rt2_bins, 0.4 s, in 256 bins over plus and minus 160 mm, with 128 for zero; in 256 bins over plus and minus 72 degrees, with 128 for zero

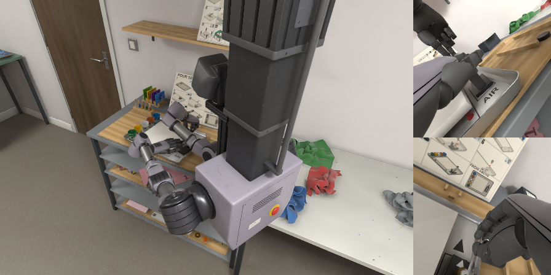R 669 -218 119, 0 0 -100, 19 -98 0, 7, tips 17 39 122, 21 59 125, 5 63 126, -12 42 60, -27 38 55. L 628 -58 27, 1 -45 -89, 2 89 -45, 29, tips 56 -104 74, 30 -143 97, 5 -153 102, -20 -145 98, -44 -122 85. Base. Camera -368 444 1019, 63 -48 -61, -59 -81 2

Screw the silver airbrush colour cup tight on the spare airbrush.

0 128 128 128 129 128 165 175 128 124 128 128 130 128 128 132 128 128 127 130 128 127 130 128 128 128 128 128 128 216 128 128 128 128 128 128 128 128 128 128 128 128 128 128 128 128 128 128
